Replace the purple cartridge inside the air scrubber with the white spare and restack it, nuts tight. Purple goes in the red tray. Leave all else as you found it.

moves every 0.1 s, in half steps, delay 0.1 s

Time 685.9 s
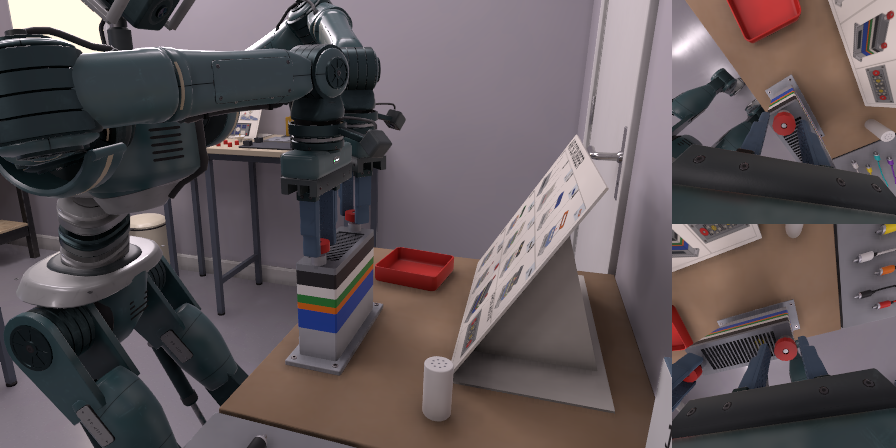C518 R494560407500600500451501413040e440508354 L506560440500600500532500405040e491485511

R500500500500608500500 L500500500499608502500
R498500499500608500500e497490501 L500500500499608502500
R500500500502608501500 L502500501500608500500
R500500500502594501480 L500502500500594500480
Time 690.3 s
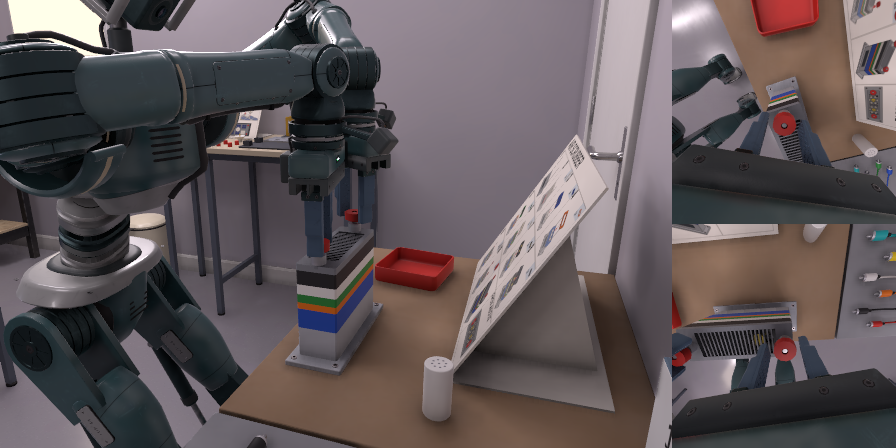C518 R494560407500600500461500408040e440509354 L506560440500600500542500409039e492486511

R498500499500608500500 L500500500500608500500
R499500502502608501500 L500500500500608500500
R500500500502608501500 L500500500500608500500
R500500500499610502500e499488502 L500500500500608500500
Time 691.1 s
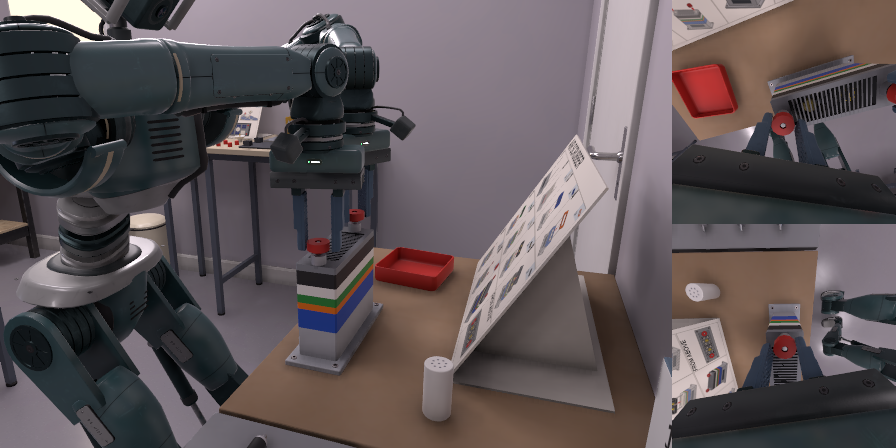C518 R494560407500600500400500510029e439506354 L506559440501600500426500432030e496493514

R504500498501390498500 L498500499500390500500
R504500498499388497500e502502501 L498500499500390500500
R506500499499388497500 L498500499500390500500
R507500497499390497500 L498500499500390500500
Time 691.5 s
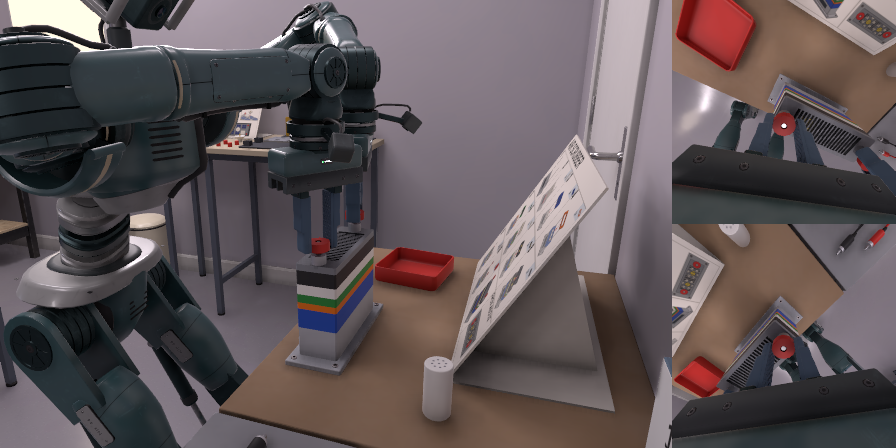C518 R493560407499600500431500428028e439508354 L506559440500600500508500400029e492486511

R506500499499390497500 L498500499500390500500
R507500500499388497500 L498500499500390500500
R507500500502404497506e500502500 L498500499500406500506
R509500501502482497500 L498500499500484500500
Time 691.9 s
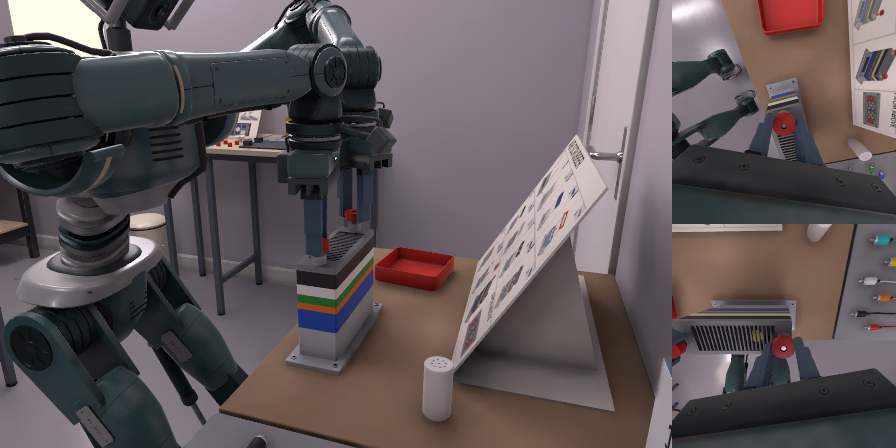C518 R493560407499600500497500400028e440510354 L506559440500600500573500432029e490483510

R508500503499564497514 L498500499500566500514
R508500503499600497511 L498500499500602500511
R502500501501608498500 L500500500500608500500e515520510
R498500499500610500500 L500500500500608500500
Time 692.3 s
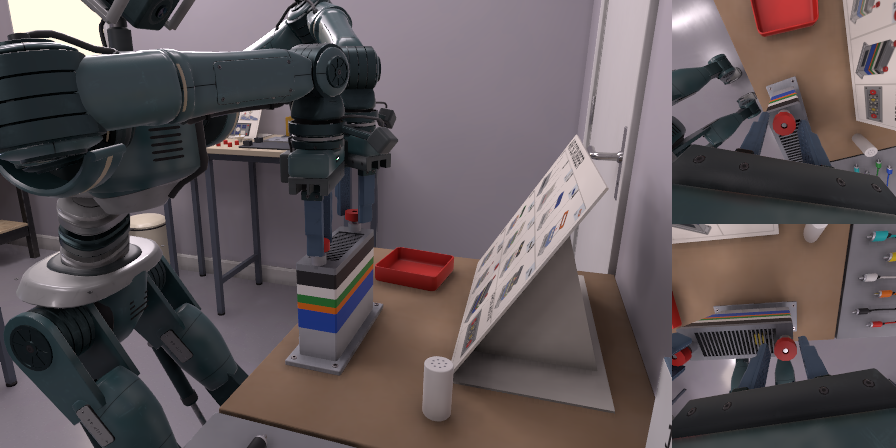C518 R494560407500600500471500404039e440509354 L506559440500600500552500414040e491484511

R498500499500608500500e497490501 L501500498499610502500
R500500500500608500500 L502500501499610502500
R500500500502608501500 L500500500500608500500
R500500500502608501500e497490501 L500502500500608500500
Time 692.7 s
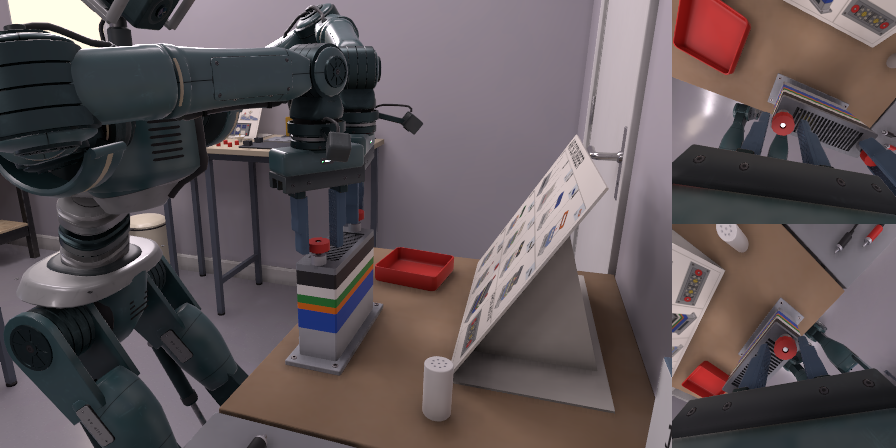C518 R494560407501600500405501468039e439508354 L506559440500600500461500408040e495491513

R500500500500594500481 L500502500500592500480
R500500500500516500500 L500500500500516500500
R500500500500434500500 L500500500500434500500
R504500498500398500500 L498500499500398500500e484472495
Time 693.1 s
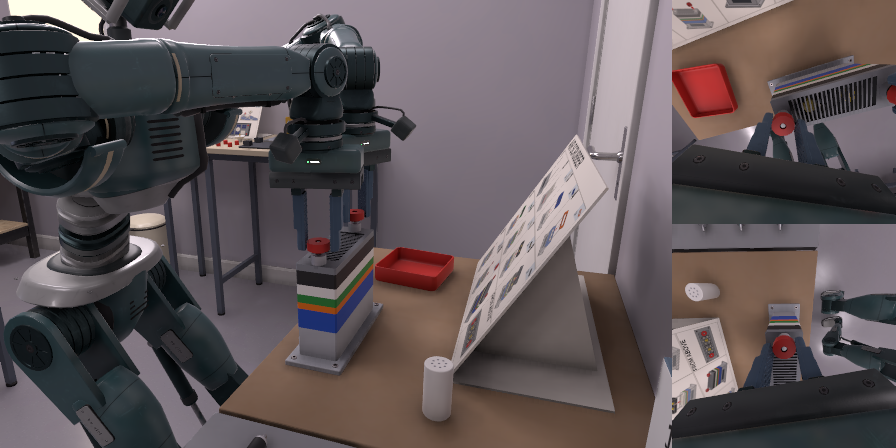C518 R494560407500600500400500502029e439507354 L506559440500600500432500427028e496492513

R504500498498390499500e503502502 L498500499500390500500
R504500498499388497500 L498500499500390500492
R506500499501388498500 L498500499500392500500
R506500499501390498500 L498500499500392500500
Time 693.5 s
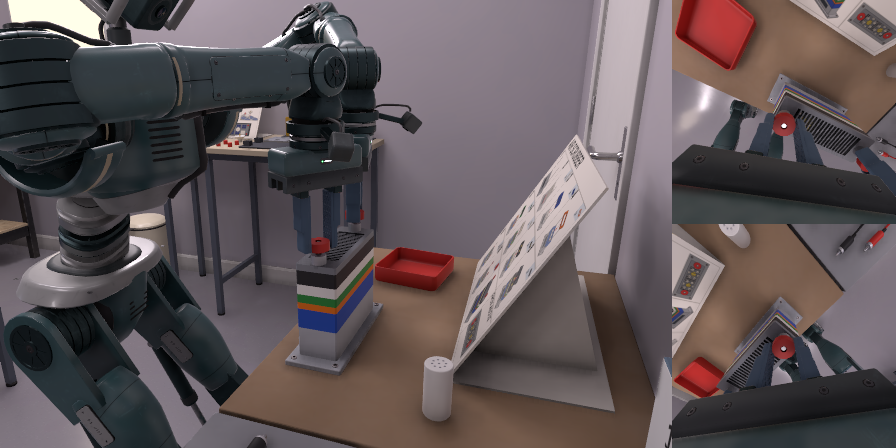C518 R493560407500600500424500435029e439508354 L506559440500600500499500400028e493488512

R506500499501390498500 L498500499500392500500
R507500500501388498500e502500501 L498500499500392500500
R507500500501404498506 L498500499501406498507
R506500502502482497500 L498500499500484500500
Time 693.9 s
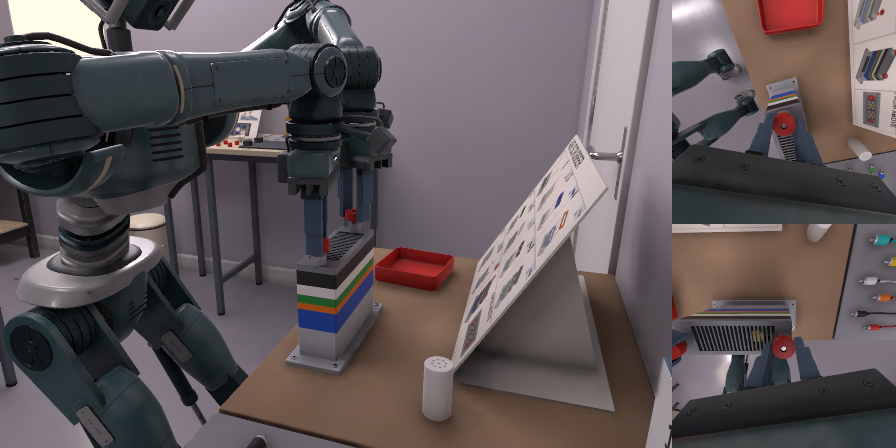C518 R493560407499600500497500400029e440509354 L506559440500600500573500432028e490483510

R506500502502564497515 L498500499500566500514
R508500503501600498511 L498500499499604502512
R502500501500608500500 L500500500500610500500
R500500500500608500500e497490501 L502500501500608500500
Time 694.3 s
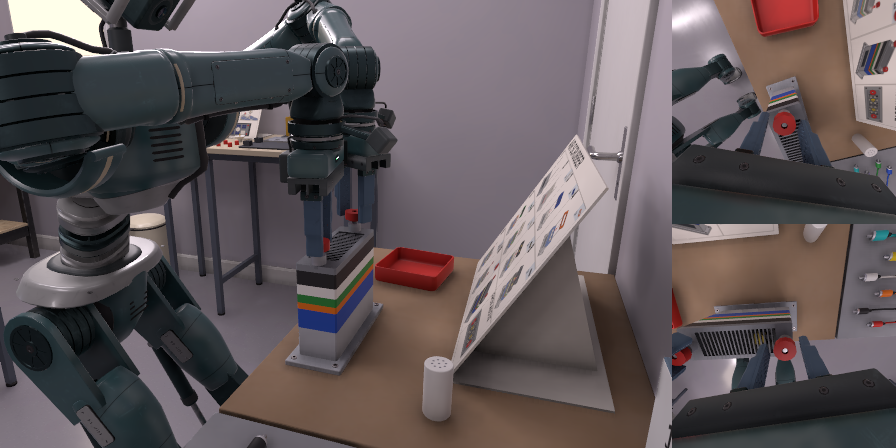C518 R494560407500600500470501405040e440509354 L506559440500600500552500414040e491484511

R500500500500608500500 L500500500500608500500
R500500500500608500500 L500500500499608502500e513518506
R500500500500608500500 L500500500500608500500
R500500500502608501500 L501500498500608500500
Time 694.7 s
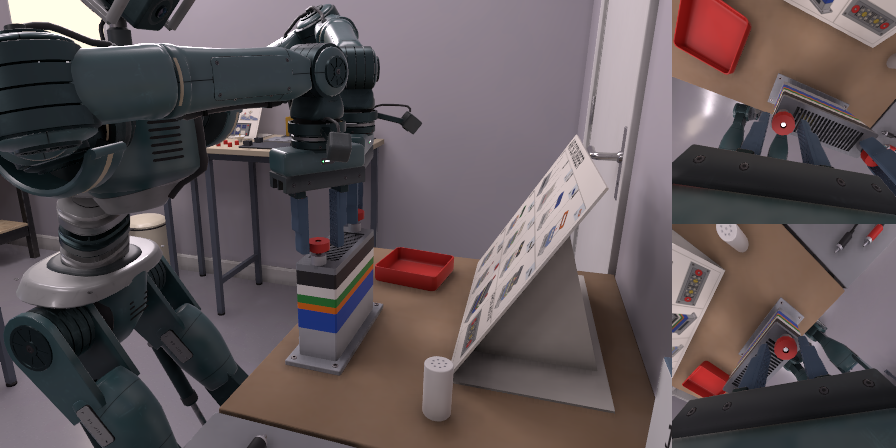C518 R494560407501600500405501467040e439507354 L506559440500600500461500408040e495490513

R500500500502594501480 L500500500500594500480
R500500500500516500500e499494502 L500500500500516500500
R498500499500434500500 L500500500500434500500
R504500498498398499500 L498500499500398500500
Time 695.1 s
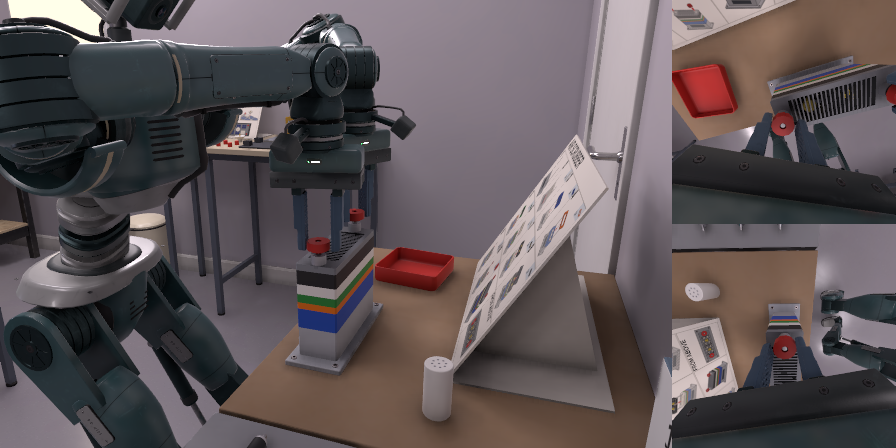C518 R494560407500600500400500510029e439506354 L506559440501600500427500432029e496493513

R504500498499390497500 L498500499500390500500
R504500498501388498500 L498500499500390500500e484472492
R506500499499388497500 L498500499500390500493
R506500499499388497500e502500501 L498500499500392500500
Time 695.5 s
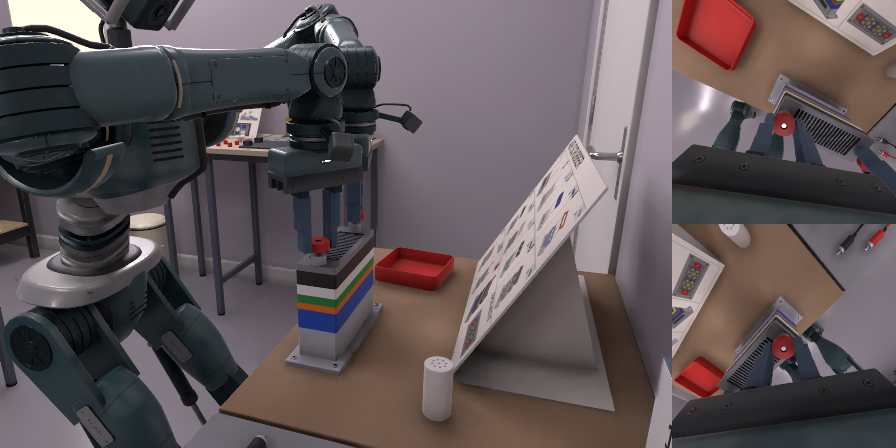C518 R493560407500600500424500435028e439508354 L506559440500600500498500400027e494488512

R506500499499390497500 L498500499500392500500
R507500500501390498500 L498500499500392500500
R506500502501404498506 L498500499500406500508
R506500502500482496500 L498500499500484500500
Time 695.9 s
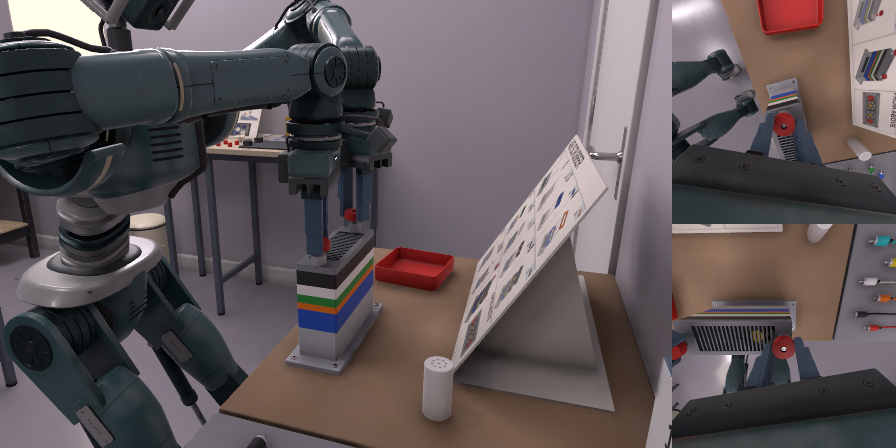C518 R493560407499600500497500400028e440509354 L506559440500600500573500432027e490483510

R506500502499564497515 L498500499499566502514
R506500502501600498511e499490502 L498500499499602502513
R502500501500606500500 L502500501500610500500
R498500499500608500500 L500500500500610500500
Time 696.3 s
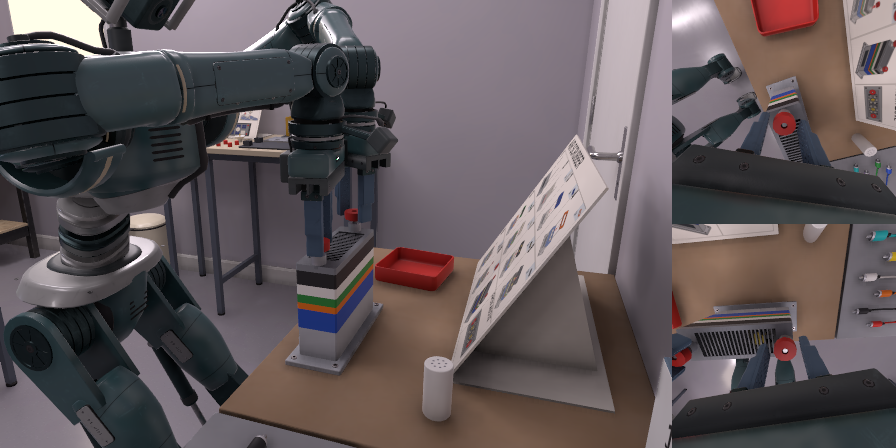C518 R494560407500600500470500404040e440509354 L506559440500600500552500415041e491484511

R498500499500608500500 L501502498500608500500e513520506
R500500500500610500500 L501502498500608500500
R500500500500610500500e497488501 L500498500500608500500
R500500500502608501500 L502500501499608502500
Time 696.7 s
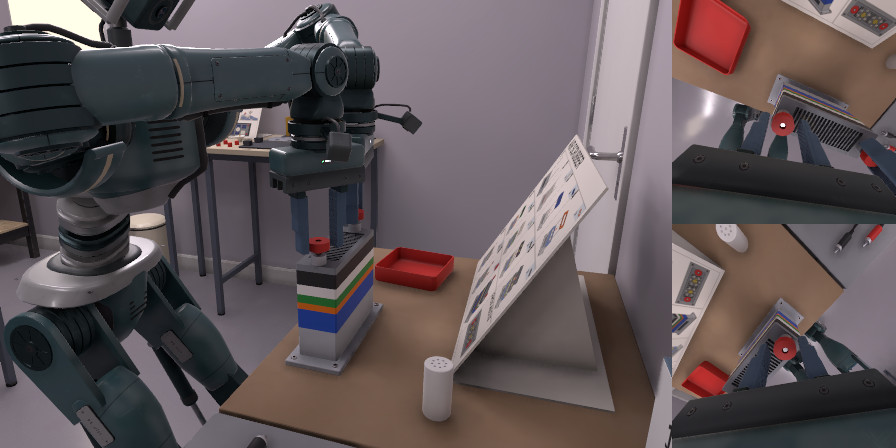C518 R494560407500600500409500458039e439508354 L506559439501600500471500404040e494490512

R500500500502600501500 L500500500500600500500
R500500500500562500500 L500500500500562500500
hold
R500500500500502500500 L500500500500502500500
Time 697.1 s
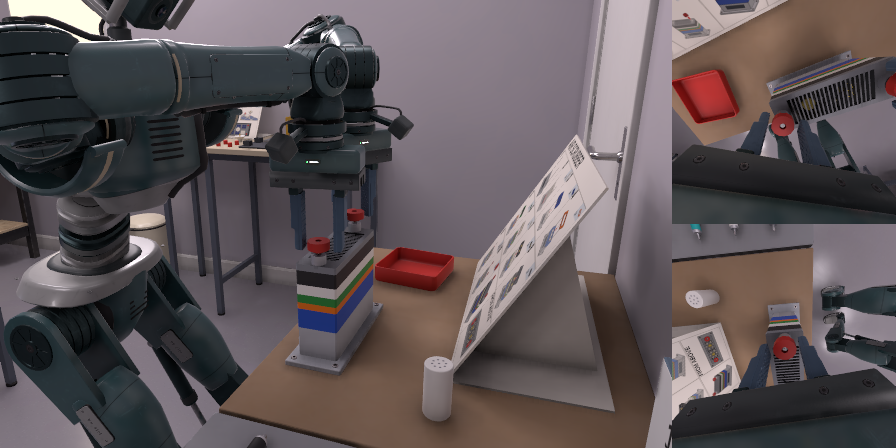C518 R494560407500600500403500525039e439506354 L506559440500600500417500444040e497494514

hold
R500500500500492500481 L500500500500492500480
R500500500500454500500 L500500500500454500500
R500500500500412500500e502502501 L500500500500412500500
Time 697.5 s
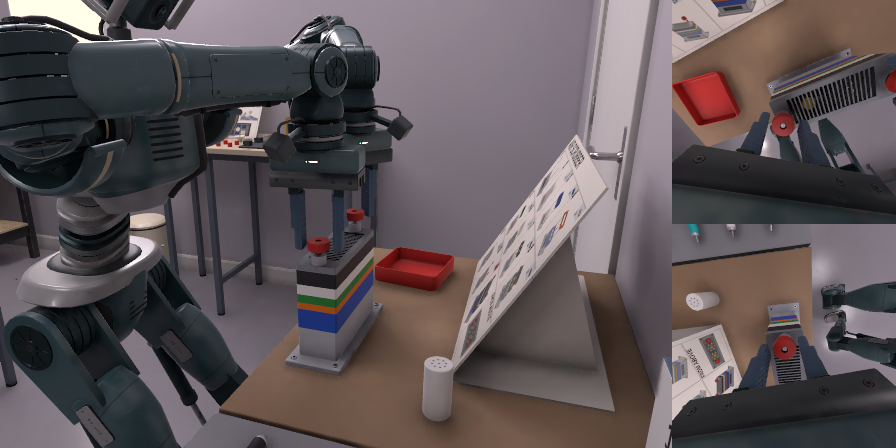C518 R494560407501600500403500524038e439506354 L506559440500600500418500443037e497494514

R500500500498396499500 L498500499500396500500
R503500499499392497500 L498500499500392500500e484472492
R503500499501390498500 L498500499500392500500
R503500499501390498493 L498500499500392500500
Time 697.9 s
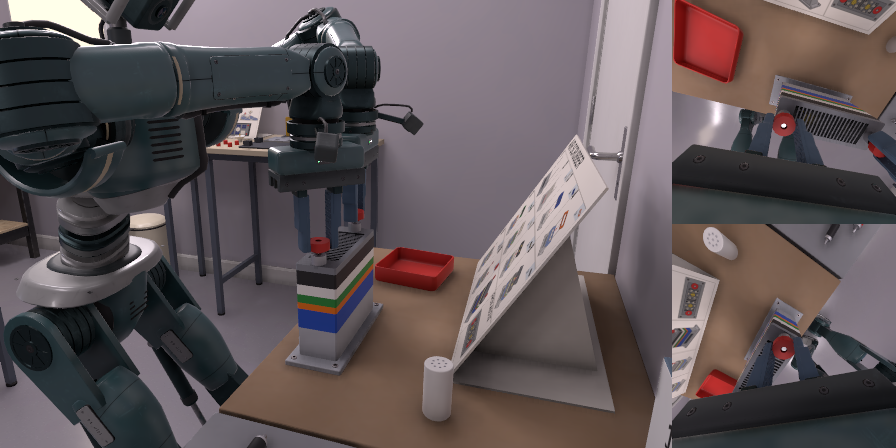C518 R494560407500600500412500452027e439508354 L506559440500600499478500402028e494489513

R504500500499392497500 L498500499500392500500
R504500500499392497500e502500501 L498500499500392500500
R504500500501392498500 L498500499500392500500
R504498500501398498500 L498498499499400502500
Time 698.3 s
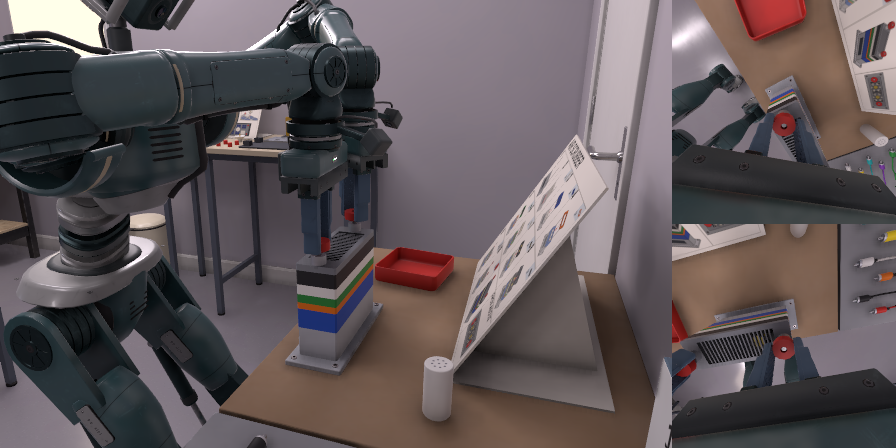C518 R493560407500600500477500403027e439509354 L506559440501600500557499418028e491484511

R504492500501436498500 L498492499499438502500
R504486500 L498488499500478500500
L500492500
R503496502499500497500 L500496500
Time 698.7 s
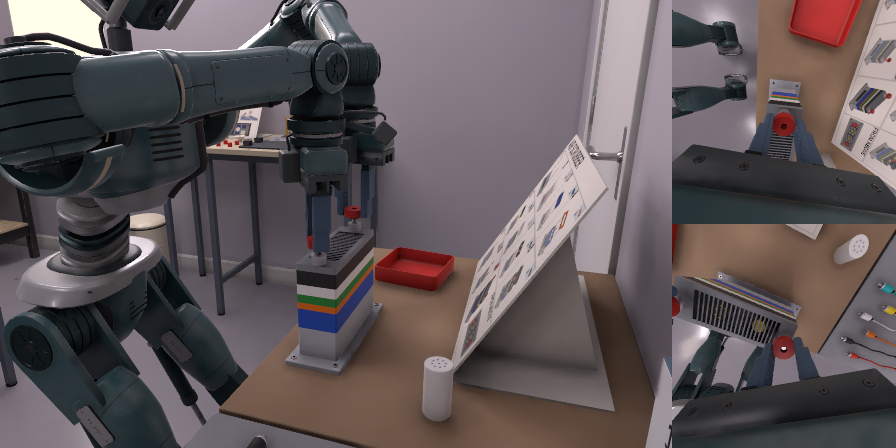C518 R493559407499600500525500403027e440510354 L506558440501600500589499455028e488480509

hold
hold
R503484502501504498500 L500488500
R503470499501510498500 L499478502
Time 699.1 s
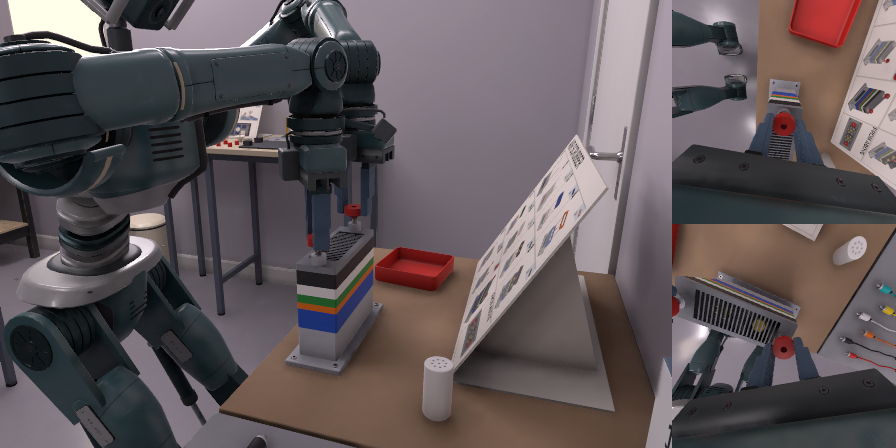C518 R494558407500600500526500403027e440510354 L506557440501600500589499455028e488480509

R500464493501522498500 L501468510
R493470481500534500500 L504468519500498500500
R487484465500542500500 L505482537502496501500
R481504452500546500500 L507502552502496501500
